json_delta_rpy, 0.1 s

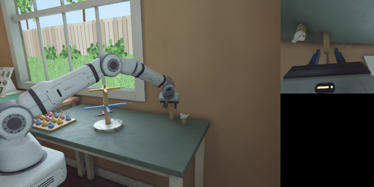R 853 -268 96, 62 14 -77, -22 98 0, 48. Camera -278 -691 487, 84 48 -24, 48 -88 -5

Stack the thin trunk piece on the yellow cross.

{"arm": {"position": {"x": 6.9, "y": 1.1, "z": -7.8}}}
